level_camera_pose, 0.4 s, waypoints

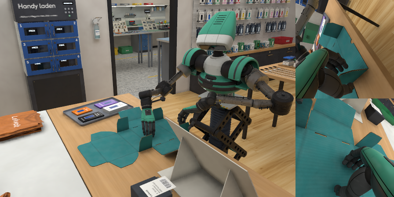R 7 689 1273, 0 100 -2, 14 -2 -99, 53, tips 15 12 124, 21 80 125, 4 81 125, -12 81 122, -28 83 109. L 207 643 1260, -36 90 -23, 55 1 -83, 36, tips 15 -21 124, 21 -72 125, 4 -72 125, -13 -73 122, -28 -75 109. Base. Camera 706, -1 35 94, 100 2 0
R502672568500600498514498401053t500500500i500500500m500500500r500500500l500500500 L552661565464590477555501417036t500500500i500500500m500500500r500500500l500500500 B500500500

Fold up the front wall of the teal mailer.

R502675568501600499514499401052t500502501i500499500l500501500 L552661565464591477555501417036l500501500
